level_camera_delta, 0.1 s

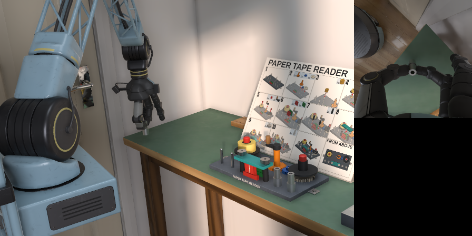R -165 565 1631, 0 100 1, 26 -1 97, 11, tips 0 -20 158, 30 100 174, 0 15 160, -30 101 174. Base. Camera 621, -3 32 95, 100 9 0

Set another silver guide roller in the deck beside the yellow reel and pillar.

R523488477500480500489t500504498i500495502m500493497r500498501 B500500500
